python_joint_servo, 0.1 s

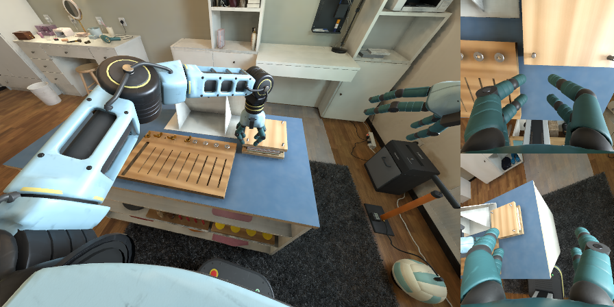R joints 101 68 -76 101 -85 77 -46, 554 -284 1091, 51 27 -82, -7 -93 -35, 112, tips 19 -66 131, 19 66 131, -19 66 131, -19 -66 131. L joints 106 14 -114 66 -68 78 -36, 561 75 910, 0 1 -100, 12 -99 -1, 32, tips 19 24 131, 19 -24 131, -19 -24 131, -19 24 131. Torso joints 629. Base. Head 17 50. Camera 128 21 1331, 62 19 -76, 29 -96 0
right.servo_j([1.756, 1.194, -1.329, 1.767, -1.487, 1.346, -0.799])
right.gripper.move(0.112)
right.move_thumb(0.019, -0.066, 0.131)
right.move_index(0.019, 0.066, 0.131)
right.move_middle(-0.019, 0.066, 0.131)
right.move_ring(-0.019, -0.066, 0.131)
left.servo_j([1.843, 0.238, -1.997, 1.160, -1.182, 1.366, -0.626])
left.gripper.move(0.032)
left.move_thumb(0.019, 0.024, 0.131)
left.move_index(0.019, -0.024, 0.131)
left.move_middle(-0.019, -0.024, 0.131)
left.move_ring(-0.019, 0.024, 0.131)
torso.move(0.629)
base.move(0.000, 0.000, 0.000)
head.move(0.295, 0.866)

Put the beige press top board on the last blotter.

right.servo_j([1.755, 1.194, -1.330, 1.765, -1.487, 1.345, -0.801])
right.move_thumb(0.019, -0.065, 0.131)
right.move_middle(-0.019, 0.065, 0.131)
right.move_ring(-0.019, -0.065, 0.131)
left.servo_j([1.842, 0.236, -1.997, 1.156, -1.182, 1.367, -0.627])
left.move_thumb(0.019, 0.023, 0.131)
left.move_index(0.019, -0.025, 0.131)
base.move(0.001, -0.001, -0.001)
